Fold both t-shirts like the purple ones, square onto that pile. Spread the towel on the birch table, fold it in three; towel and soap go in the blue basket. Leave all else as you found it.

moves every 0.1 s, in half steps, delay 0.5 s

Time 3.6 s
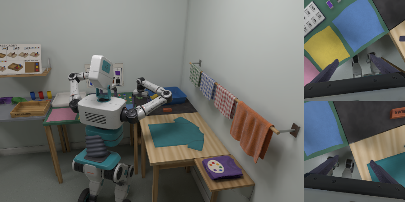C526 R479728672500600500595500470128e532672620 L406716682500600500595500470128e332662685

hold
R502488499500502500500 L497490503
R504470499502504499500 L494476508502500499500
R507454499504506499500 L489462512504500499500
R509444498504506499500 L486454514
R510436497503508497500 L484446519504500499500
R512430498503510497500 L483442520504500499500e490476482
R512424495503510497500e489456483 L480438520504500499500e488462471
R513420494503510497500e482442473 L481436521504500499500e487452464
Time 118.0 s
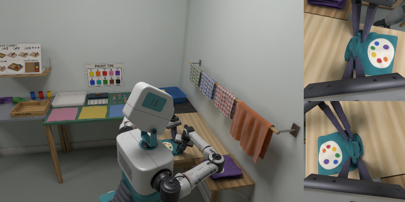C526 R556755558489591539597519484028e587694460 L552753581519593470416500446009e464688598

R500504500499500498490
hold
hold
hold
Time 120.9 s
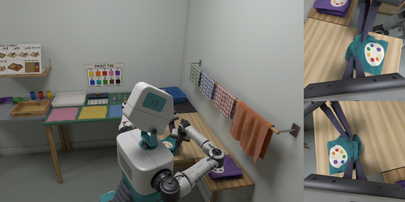C526 R551741557495591542597515479010e586685461 L548740580523592467418500443009e458687598

R500428484503508495500 L498430488496494495500e497482497
R500428479505508493500 L501426483496494495500
R503430476503510492500 L502428477495494497500
R505436472503510492500 L504436473493492495500
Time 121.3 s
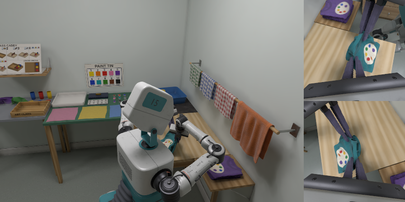C526 R549729556501589545596512474010e585678460 L546729580526590465420500440009e455684597

R507448468505508493500 L505448472493492495500
R511462464503508495500 L508462469495494497500
R519476460503508495500 L516474466497496497500
R528484453503506495500 L526484457497496497500
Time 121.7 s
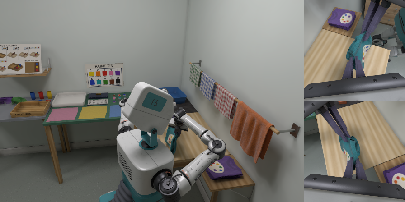C526 R549713552508588548595508469010e584668458 L546713577530588464423500436009e455681597

R540486445502506496500 L537488448495496497500
R550486439500506497500 L549488440495496497500e534478497
R558488435502504496500 L557490438497496497500
R562492431502504496500 L563492436497496497500
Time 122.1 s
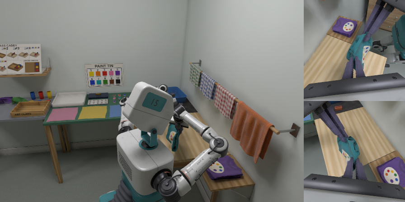C526 R551703545515585550593505464010e584661452 L547703570535586462426500433009e456678596

R565494431502506496500 L565494434497496497500
R565494437502506496500 L563496438497496497500
R562496440502506496500 L561496443497496497500e551478486
R555498448 L556498452497496497500
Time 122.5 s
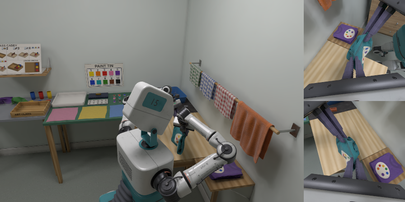C526 R560700533520584551592503461010e589660441 L556699558538584460428500431009e461675596

R550498454500504497500 L550500457497496497500
R544500460e503512445 L547502463
R541502462 L544504465500498497500
R541502465500502500500 L542504469500498497500
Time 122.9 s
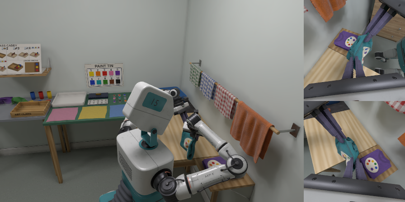C526 R574698518524582553591501458010e595664423 L570698543540582460430499429009e474670594

R541504468502504499500 L539506472
R536504472 L537506476
R533504474 L536506477e530490483
R533504477 L533506480499498498500
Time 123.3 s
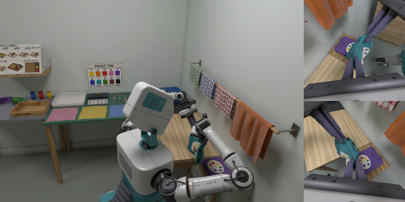C526 R585698508526581553590500457010e597668409 L580698534542581459431499428009e485667590

R532504478 L530508483
R527504482 L528508487
R521504485 L524508488
R513502491 L515506495
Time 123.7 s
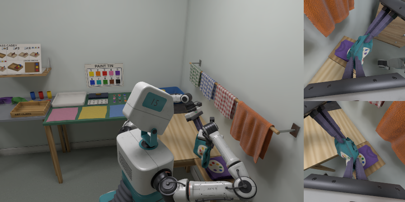C526 R593699502526580553590500456010e597672400 L589699527543580459431500428009e494665587

R505500496502502499500 L506502500502498499500
hold
L500502503
hold
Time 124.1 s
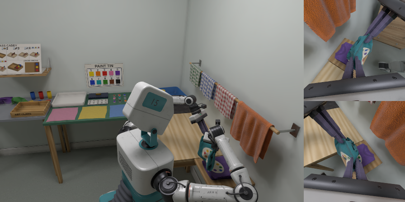C526 R600700497526580553590500456010e596675394 L595700523544580458431499427009e499664583

hold
hold
hold
hold
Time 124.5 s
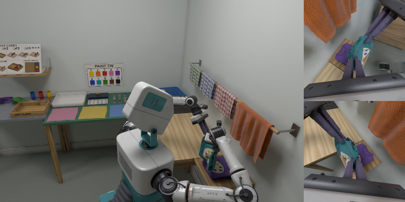C526 R601700497527580554589500455010e596676393 L596700522544580459432500427009e501664582

hold
R503506500502502499500 L502508506499498498500
R506516500506502498500 L505516506496498495500
R509522498507500496500 L506524508493500495500
R512522498509500495500 L508524509492500494500
R513524500509502495500 L511526509494500492500
R513526500509502495500 L513528510494500492500
R516530500509502495500 L516532510494498492500e493522511
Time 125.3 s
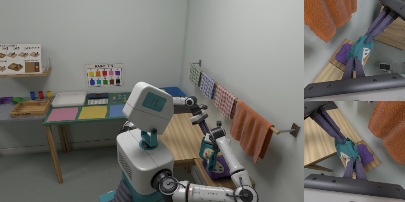C526 R601701497528579554589500455010e596677392 L596701522545579459432500426009e501665583

R520530499507502496500 L519532510495498494500
R523530499 L523532512
R528532499 L527534514
R533532501 L530536514
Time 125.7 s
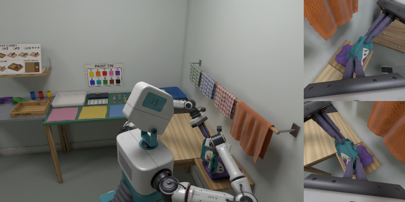C526 R603707497530574560589499455010e595681388 L598706523549574454432500427009e499670586

R535532501 L532534512
R535534501 L533534514
R534534503 L533536514
R534534500 L531536515
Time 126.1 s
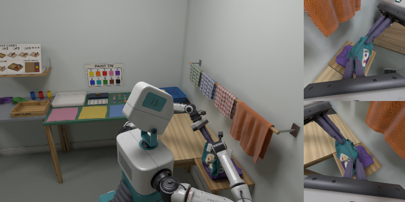C526 R608713498532571563589500455010e594686384 L603713524552570451432499427009e500675587

R533534501 L531536515
R534534500e499508496 L531536515e521510487
R533534501 L530536514
R533530501500502500500 L530534514
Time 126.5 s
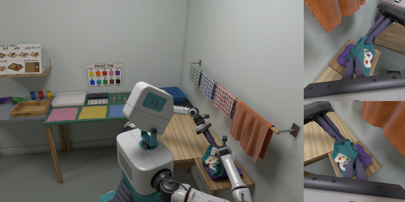C526 R615720499532571563589500455010e594690383 L610720525551570451432499427009e505680585

R533532501 L530534514
R533530501 L530532514
R531528500 L529530515
R528526499 L527528514
